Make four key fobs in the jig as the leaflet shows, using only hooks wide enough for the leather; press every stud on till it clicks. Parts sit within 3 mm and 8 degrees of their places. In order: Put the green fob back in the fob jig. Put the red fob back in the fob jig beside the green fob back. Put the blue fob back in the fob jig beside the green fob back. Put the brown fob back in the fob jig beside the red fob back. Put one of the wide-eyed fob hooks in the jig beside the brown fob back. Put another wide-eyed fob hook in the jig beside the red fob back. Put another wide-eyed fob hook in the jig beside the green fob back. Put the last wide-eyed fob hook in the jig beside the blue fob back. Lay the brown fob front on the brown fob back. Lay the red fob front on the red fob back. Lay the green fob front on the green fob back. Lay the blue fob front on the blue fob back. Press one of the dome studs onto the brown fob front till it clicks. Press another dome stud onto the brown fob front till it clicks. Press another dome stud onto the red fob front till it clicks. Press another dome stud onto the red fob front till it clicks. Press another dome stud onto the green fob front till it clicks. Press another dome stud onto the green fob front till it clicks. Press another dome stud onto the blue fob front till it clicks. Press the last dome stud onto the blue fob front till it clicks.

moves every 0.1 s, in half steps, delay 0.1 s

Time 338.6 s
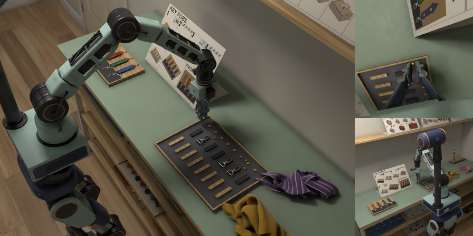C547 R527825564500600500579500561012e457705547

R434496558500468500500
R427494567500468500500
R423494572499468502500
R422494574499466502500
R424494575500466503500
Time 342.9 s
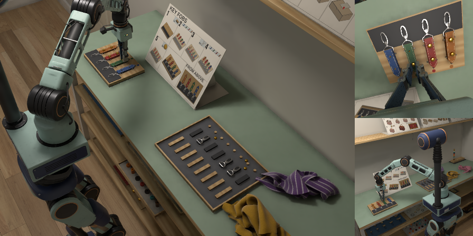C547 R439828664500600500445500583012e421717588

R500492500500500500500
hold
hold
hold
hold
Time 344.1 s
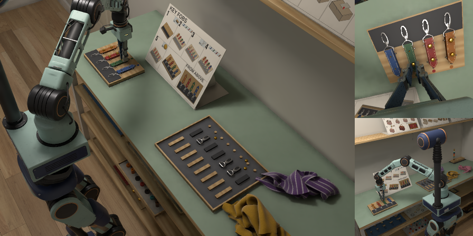C547 R439828663500600500444500583012e421717588

hold
hold
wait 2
R500490500
R501478498e506488492
R510462487
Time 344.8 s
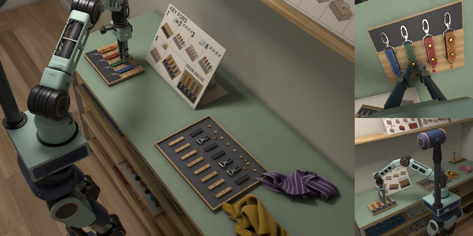C547 R439827663500600500444500583021e420717588

R522458472
R538470448
R553492429
R564502418
R568504413
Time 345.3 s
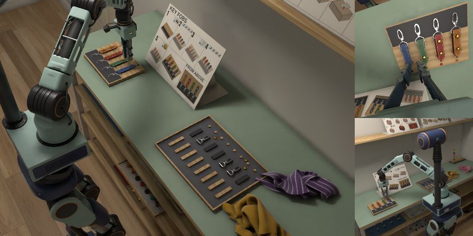C547 R446820653500600500444500583021e425707580

R566504412
R565506414500498500500
R565506414
R565504414
R567504415
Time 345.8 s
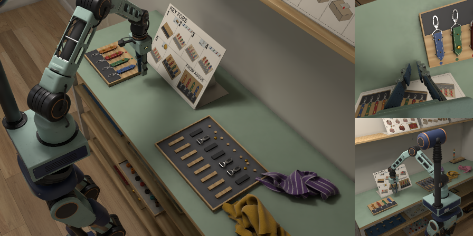C547 R464821629500600501444499583021e433698567

R568504416
R569506415
R568506416
R570506417
R571506419
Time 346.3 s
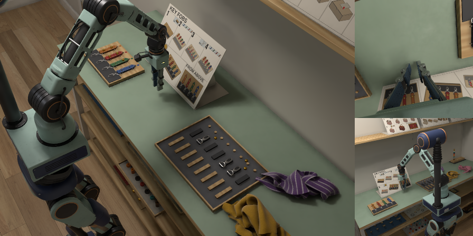C547 R483823605500600501444500583021e441695555

R571506419498498499500
R574506418
R573506420
R573506420500500500500
R574506421
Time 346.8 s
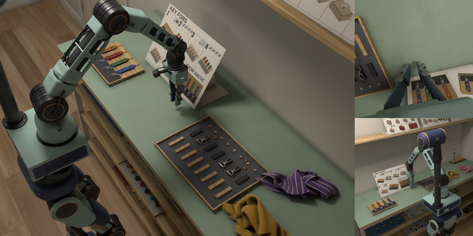C547 R502824583500600500443500582021e450696544

R575506424
R576506422
R577508421
R575508424500498500500
R574506425
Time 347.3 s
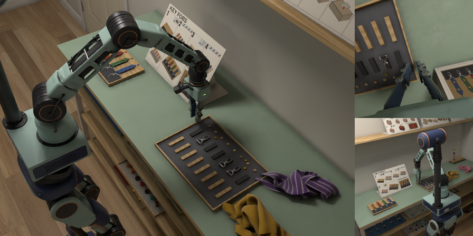C547 R522826561500600500443500582021e460702532

R568506429e532532459
R560506440e527532465
R542504459
R523502477
R510500490
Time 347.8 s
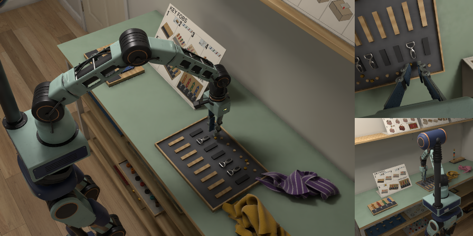C547 R539828544499600500442499581021e469711523

hold
hold
R500500500
hold
hold
hold
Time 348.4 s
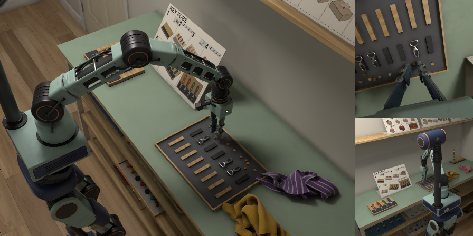C547 R540828542500600500442500581021e469711523

R498504499
R500508497
R501514496
R501518496
R500522497
R500520500
